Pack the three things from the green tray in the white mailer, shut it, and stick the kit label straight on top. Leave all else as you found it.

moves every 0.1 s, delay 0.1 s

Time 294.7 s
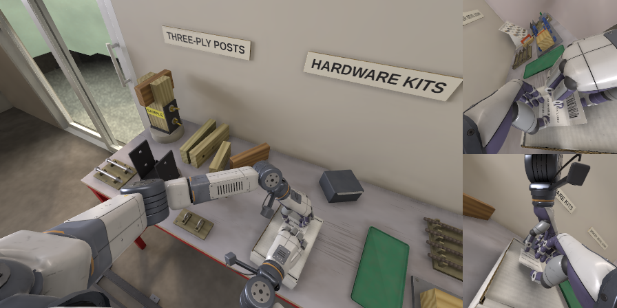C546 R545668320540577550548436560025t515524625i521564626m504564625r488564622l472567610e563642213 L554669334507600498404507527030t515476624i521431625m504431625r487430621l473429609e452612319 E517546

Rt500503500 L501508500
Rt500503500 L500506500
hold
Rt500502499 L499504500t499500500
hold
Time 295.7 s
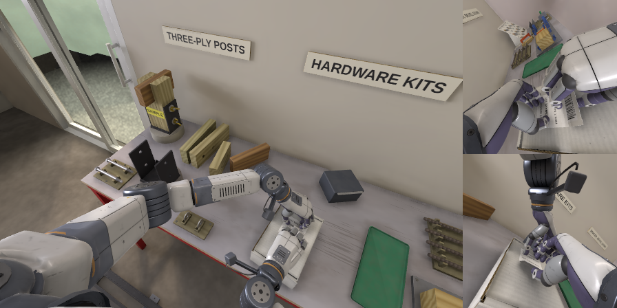C546 R545668320540577550547436560020t515529624i521564626m504564625r488564622l472567610e563642213 L555671334507600498404507527030t515476624i521431625m504431625r487430621l473429609e453613318 E517546

R497500497t499500500
R497499496 Lt498500501
R497499496
R497499496 L499504500500500500500
R495500494 Lt498501500
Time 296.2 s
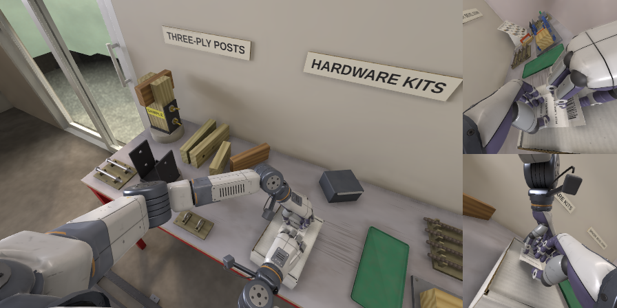C546 R543668318540577551547436560020t515529624i521564626m504564625r488564622l472567610e563642212 L555671334507600498404507527030t516475625i521431625m504431625r487430621l473429609e453613318 E517546

R494499492 Lt498501500
R491498489
R489495486t500494500i500506500m500506500r500507500l500506500 L499504501t497501500
R490490478t500482500i500518500m500516500r500518500l500517500e500498486 L500501500
R491484471t500481500i500519500m500517500r500518500l499519500 L500499499
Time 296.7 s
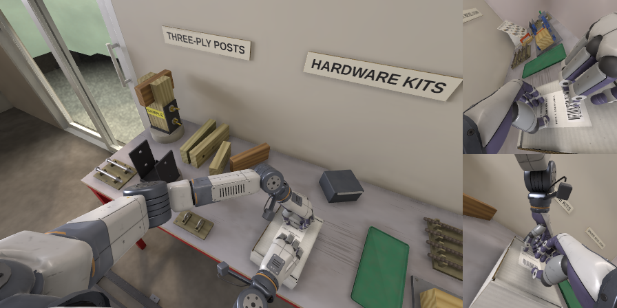C546 R539667313540577551547436560022t515528624i521565626m504565625r488566622l472568610e561641208 L555671334507600498404507527030t515475625i521431625m504431625r487430621l473429609e453613318 E517546

R492481467m500514500r500513500l500513499 L501496499
R492480465r500506500 L500493497t500501500
R495476461 L494491489t502500500
R498473459 L488493483
R501477465e509491475 L488500483
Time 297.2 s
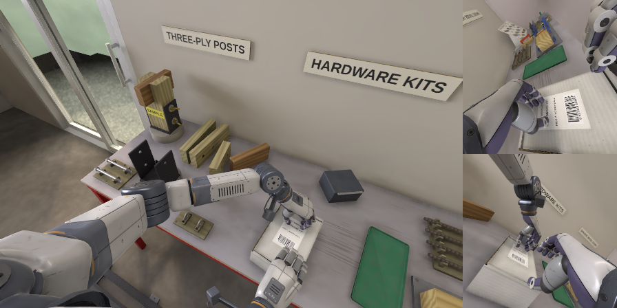C546 R535657296540577550548436560059t514510624i521584626m504584626r488585622l472586609e561638195 L554669332507600498404507526031t513476625i521431625m504431625r487430621l472429609e451613318 E517546

R501484475e508493483 L492507490
R501492488 L497511495
L499511499
L500507500
hold
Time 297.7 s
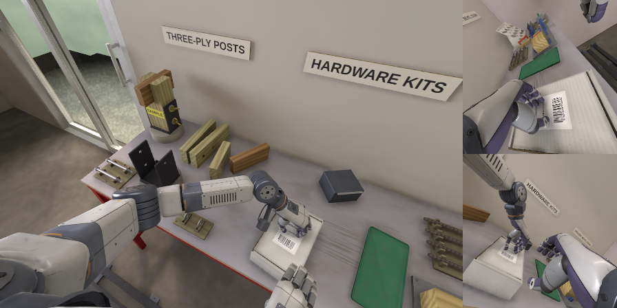C546 R535649285540577550548436560060t514509624i521584626m504584626r488585622l472586609e564635187 L551671327507600498404507527031t515476625i521431625m504431625r487430621l473429609e446615316 E517546

L499499499
L498494496
L492490488
L486491480
L485499480
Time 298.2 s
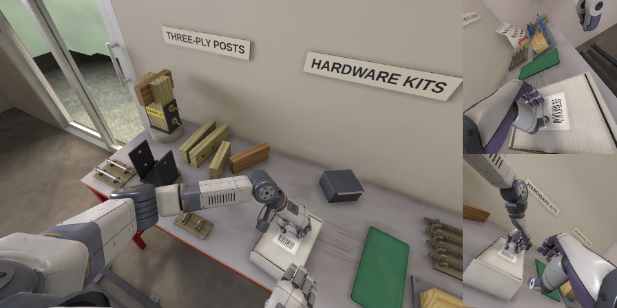C546 R535649285540577550548436560060t514509624i521584626m504584626r488585622l472586609e564635187 L549669325507600498404507526030t515476625i521431625m504431625r487430621l473429609e444614316 E517546

L491507487
L496511495
L500510499
R501500500 L500507500
L500503499
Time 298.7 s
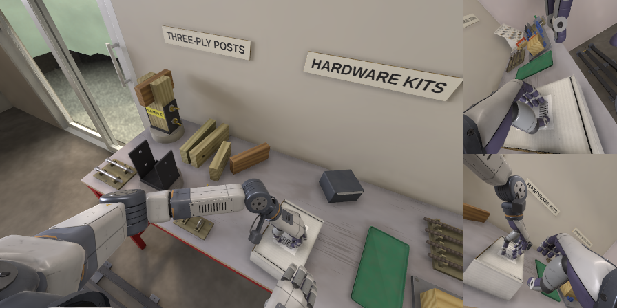C546 R535649285540577550548436560060t514509624i521584626m504584626r488585622l472586609e564635187 L545671319507600498404507526031t515476625i521431625m504431625r487430621l473429609e439616314 E517546

L499494501
L499482505t500506500i500494500m500494500r500494500l500494500
L494469516t500515500i500485500m500485500r500486500l501488500
L487463526r500486500e489479516
L483461533
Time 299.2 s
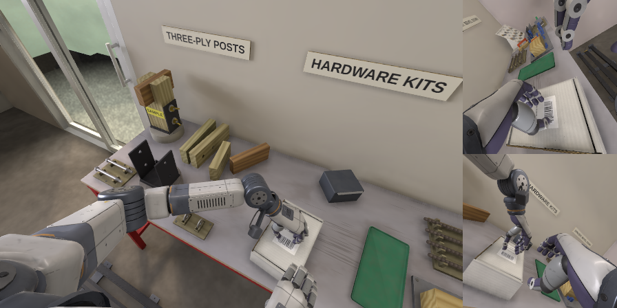C546 R535649285540577550548436560060t514509624i521584626m504584626r488585622l472586609e564635187 L544665321507600498404507527042t515481625i521425626m504425625r487424621l473423609e438614316 E517546

L483463533l500496500
L486471527l499496500
L490479519
L495489510
hold
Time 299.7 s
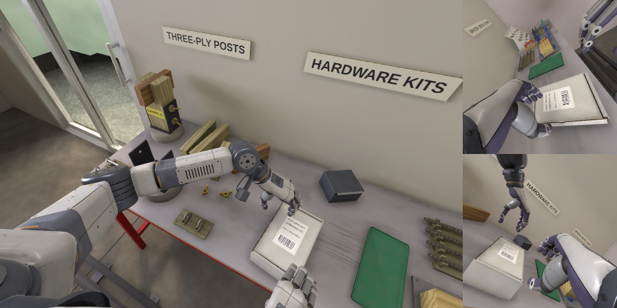C546 R536649285540577550548436560060t514509624i521584626m504584626r488585622l472586609e564635187 L537648336507600498404507527060t515491624i521416625m504416625r487415621l473413609e433604322 E517546

hold
hold
hold
hold
hold
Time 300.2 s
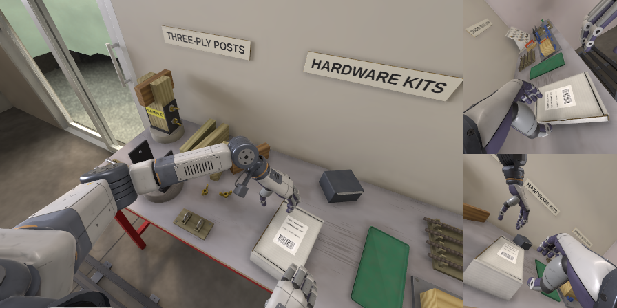C546 R536649285540577550548436560060t514509624i521584626m504584626r488585622l472586609e564635187 L536647337507600498404507527060t515491624i521416625m504416625r487415621l472413609e433604323 E517546

hold
hold
hold
hold
hold
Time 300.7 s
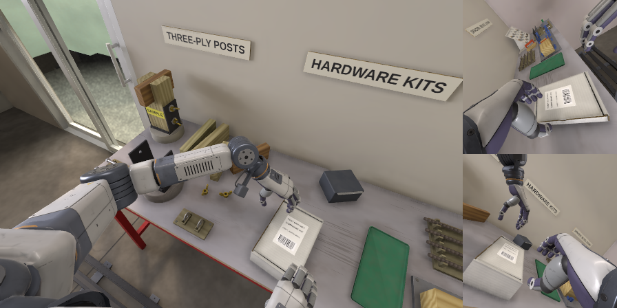C546 R536649285540577550548436560060t514509624i521584626m504584626r488585622l472586609e564635187 L536647337507600498404507527060t515491624i521416625m504416625r487415621l472413609e433604323 E517546

done
